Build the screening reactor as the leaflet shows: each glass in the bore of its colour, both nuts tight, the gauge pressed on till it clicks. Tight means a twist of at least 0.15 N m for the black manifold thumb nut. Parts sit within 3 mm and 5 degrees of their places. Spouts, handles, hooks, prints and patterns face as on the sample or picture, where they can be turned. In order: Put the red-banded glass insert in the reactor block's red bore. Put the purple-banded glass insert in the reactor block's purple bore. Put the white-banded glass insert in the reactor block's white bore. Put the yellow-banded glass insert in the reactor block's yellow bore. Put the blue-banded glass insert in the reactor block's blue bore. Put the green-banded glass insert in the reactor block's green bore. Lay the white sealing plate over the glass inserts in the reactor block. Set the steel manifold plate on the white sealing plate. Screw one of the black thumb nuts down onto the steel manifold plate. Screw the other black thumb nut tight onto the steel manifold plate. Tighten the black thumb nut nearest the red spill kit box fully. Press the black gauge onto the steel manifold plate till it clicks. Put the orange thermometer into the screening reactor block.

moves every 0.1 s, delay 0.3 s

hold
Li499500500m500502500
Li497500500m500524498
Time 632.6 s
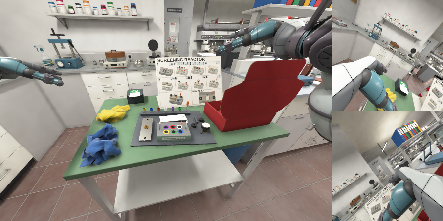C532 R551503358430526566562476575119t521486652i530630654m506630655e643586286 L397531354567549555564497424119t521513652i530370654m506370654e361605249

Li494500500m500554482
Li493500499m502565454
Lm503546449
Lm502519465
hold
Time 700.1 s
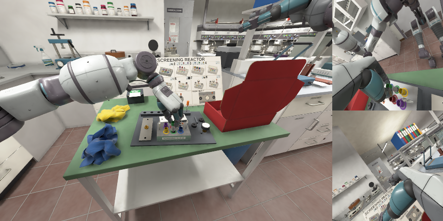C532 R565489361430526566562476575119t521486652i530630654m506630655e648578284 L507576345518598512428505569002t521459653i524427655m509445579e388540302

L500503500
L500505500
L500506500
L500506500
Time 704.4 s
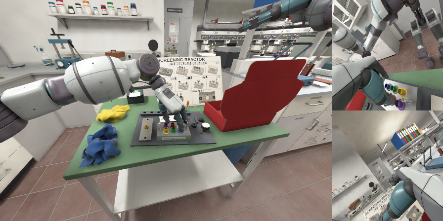C532 R565489361430526566562476575119t521486652i530630654m506630655e648578284 L507579345516598511428504569042t521482656i524399658m507440622e389539303

hold
hold
L500494500500498500500t500494502i500505501m500503500
L500487501500496500500t500490501i500508501m500508500
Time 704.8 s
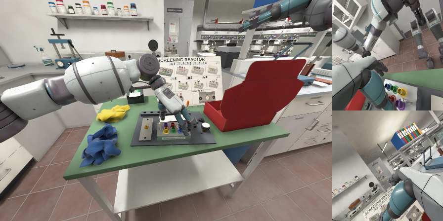C532 R565489361430526566562476575119t521486652i530630654m506630655e648578284 L507579345516598511428504569119t521513652i533371654m509374655e389539303

L500487504499490499500t500488501i500510501m500510500
L500491506498485499500t500489500i500510500m500510500
L500495508498482499500t500490500i500510500m500510500e488491492
L500496509499482499500t500490500i500510500m500511500e490490493
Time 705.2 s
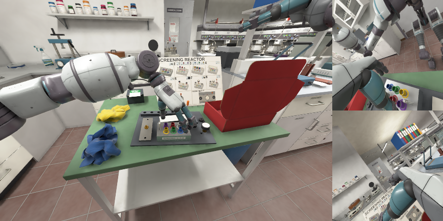C532 R565489361430526566562476575119t521486652i530630654m506630655e647578284 L508575346515598511424504565108t521506654i533378655m509376654e389538302

L500497509499482499500t500489500i500510500m500511500e490492493
L500498509499482499500t500489500i500511500m500511500e489492492
L500498510498482498500t500490500i500511500m500511500e491491493
L500498510498482498500t500491500i501511500m500511500
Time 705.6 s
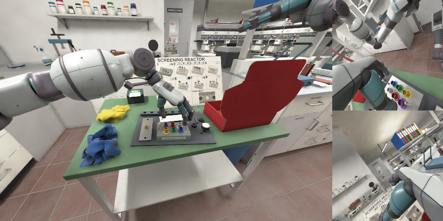C532 R565489361430526566562476575119t521486652i530630654m506630655e648578284 L508573349513598512410507543081t521492653i533391655m509390654e385535300

L499499509499482499500t500491500i500505500m500510500
L500499509499482499500t500498500i500505500m500505500
L500500509499482499500t500498500m500503500e495485494
L500499510499482499500t500501500i500501500e496481494
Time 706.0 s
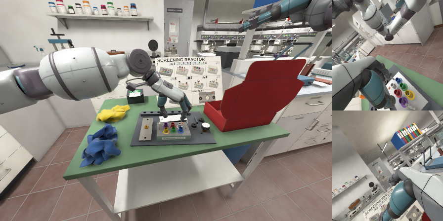C532 R565489361430526566562476575119t521486652i530630654m506630655e648578284 L508572353511599513402509516055t521480653i534405655m509404655e381531297

L500499510499482499500t500495499i500502499m500503499
L500501510499482499500t500498500i500501500m500501500
L500500510499482499500t500497500i500502500m500501500
L500501510499482499500t500500501i500500501m500499500e502478496
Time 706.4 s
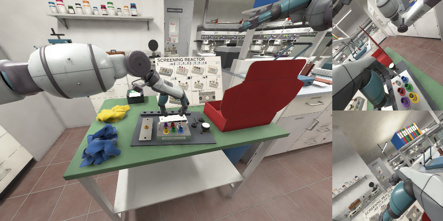C532 R565489361430526566562476575119t521486652i530630654m506630655e648577284 L507572358508599513401510488049t521477653i533408655m509409654e379524295

L501500509499482499500t499500500
L501500509499482499500t500501500i500499500
L500502510499482499500
L500502510499482499500e508483500
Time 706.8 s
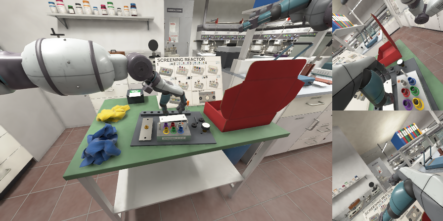C532 R565489361430526566562476575119t521486652i530630654m506630655e648578284 L507573362506599513408510461045t521475654i533409655m509409654e380516293

L500502510498482499500e510483501
L501502510498482500500
L501502510499482500500
L501503509499482499500
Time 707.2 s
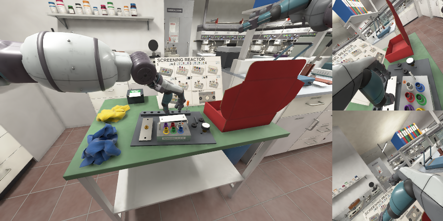C532 R565489361430526566562476575119t521486652i530630654m506630655e648578284 L507573367504599512423510437046t521475653i533409655m509409654e383508293

L499503509499481499500
L500504509499481500500e515491506
L501504509498482500500e517491507
L501504509498482500500e516493507
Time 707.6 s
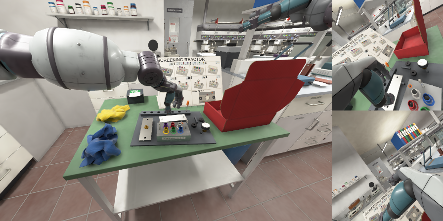C532 R565489361430526566562476575119t521486652i530630654m506630655e647578284 L507574371502600509443509418046t521475653i533409655m509409654e387504294

L500505509499482500500e517496508
L500506508499482500500e517497508
L500508507499482500500e517498508
L500508507498482500500e519499509
